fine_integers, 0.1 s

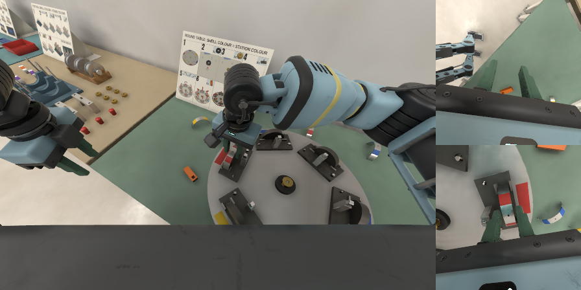R 425 -45 945, 0 0 -100, 49 87 0, 29. L 353 313 1008, 1 1 -100, 100 4 1, 40. Base. Head 0 54. Camera 182 0 1313, 59 0 -81, 0 -100 0
42486,-4506,94510,-7938,-30356,-14,2876,35342,31320,100830,21758,22659,119,4027,0,0,0,-16,9438

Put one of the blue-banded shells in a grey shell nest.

42484,-4505,95060,-7943,-30360,-17,2876,35339,31320,100840,21756,22657,122,4027,-12,1,-1,-14,9437
